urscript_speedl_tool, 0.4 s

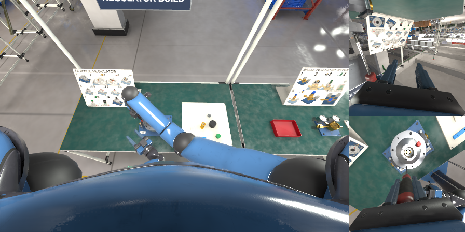R -191 704 346, 0 100 0, 88 0 -48, 30. L -251 767 258, -75 -3 66, -64 -22 -74, 49. Base. Camera 942, 0 89 45, 100 0 0

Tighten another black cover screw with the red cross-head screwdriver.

speedl(in_tool([-0.001, -0.001, 0.015, 0.00, 0.02, -0.07]), a=5) # right
rq_move(253) # right
speedl(in_tool([0.000, 0.000, 0.000, 0.00, 0.00, 0.00]), a=5) # left
rq_move(123) # left
set_base([0.000, 0.000, 0.000])
